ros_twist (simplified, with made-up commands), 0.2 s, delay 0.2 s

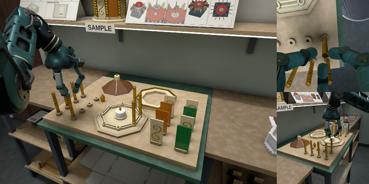R 384 9 948, 1 -1 -100, -48 88 -1, 22, tips 0 -20 153, 17 10 152, -17 10 152. Base. Camera -156 -240 1242, 87 1 -49, 0 -100 -1

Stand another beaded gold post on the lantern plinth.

twist: {linear: {x: 0.000, y: 0.003, z: -0.037}, angular: {x: 0.00, y: 0.00, z: 0.00}}
gripper: {position: 0.022}
thumb: {thumb_x: 0.000, thumb_y: 0.000, thumb_z: 0.000}
index: {index_x: 0.000, index_y: 0.000, index_z: 0.000}
middle: {middle_x: 0.000, middle_y: 0.000, middle_z: 0.000}
cmd_vel: {linear: {x: 0.000, y: 0.000}, angular: {z: 0.00}}
